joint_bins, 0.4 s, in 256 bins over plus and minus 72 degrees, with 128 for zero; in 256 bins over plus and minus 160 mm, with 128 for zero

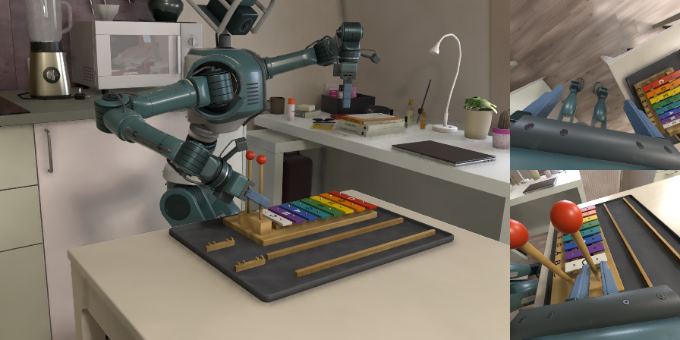R joints 100 135 -110 102 137 -68 -89, 221 -523 945, 64 52 -57, 63 -77 1, 20. L joints 105 14 -80 90 -75 103 -100, 417 2 1113, 0 0 -100, 0 -100 0, 110. Torso joints 391. Base. Camera 369 -1697 1334, -13 96 -26, 99 14 2

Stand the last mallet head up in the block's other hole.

128 128 128 128 127 128 127 1 128 128 128 128 128 128 128 255 128 128 128 128
